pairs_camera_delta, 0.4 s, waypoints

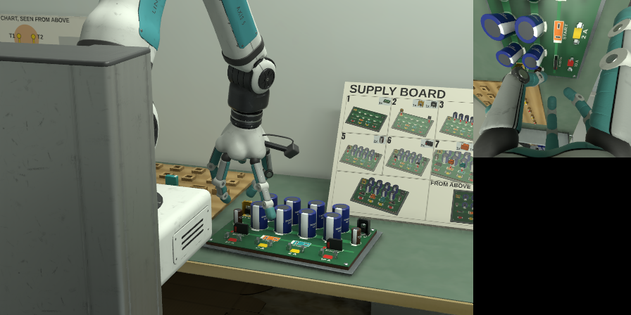R 1 66 1487, -11 88 46, -97 1 -25, 42, tips 0 -27 147, 113 -37 129, 18 24 148, -18 24 148, -110 -36 132. Base. Camera 607, -1 -96 -30

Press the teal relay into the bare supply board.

position x=-16 y=-13 z=+27 rotation rx=-0.6 ry=-5.1 rz=-2.5 grip=-15 thumb thumb_x=+0 thumb_y=+5 thumb_z=+0 index index_x=-1 index_y=+0 index_z=+0 middle middle_x=-5 middle_y=-7 middle_z=-1 ring ring_x=+5 ring_y=-7 ring_z=-1 little little_x=-3 little_y=-2 little_z=-3 | base forward=+0 left=+0 turn_left=+0.0
